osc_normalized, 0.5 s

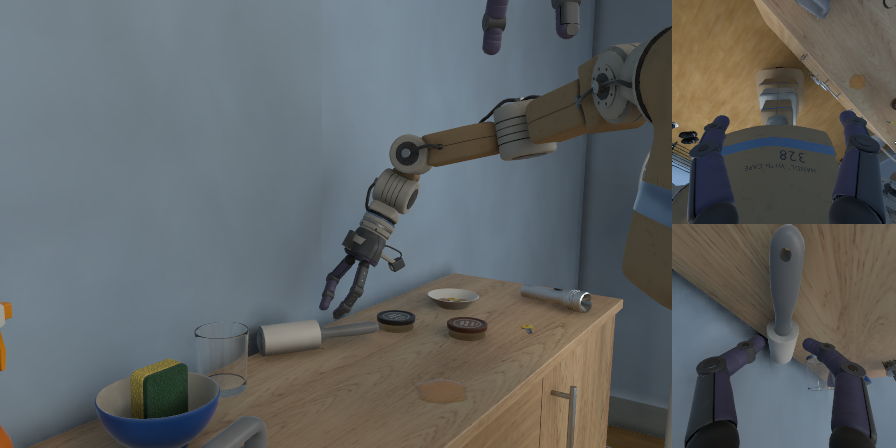R 352 -652 73, 52 16 -84, -24 97 4, 44, tips 0 -31 146, 0 30 146. L 279 -53 480, 0 0 -100, 0 -100 0, 126, tips 0 75 146, 0 -74 147. Camera 525 510 415, -15 -98 -16, -99 15 0

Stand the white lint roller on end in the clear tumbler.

[0.000, 0.005, -0.244, 0.055, -0.050, -0.008, 0.30, 0.000, 0.000, 0.000, 0.000, 0.000, 0.000, 0.000, 0.000, 0.000, 0.000, 0.000, 0.000, -1.00, 0.000, 0.000, 0.000, 0.000, 0.000, 0.000]
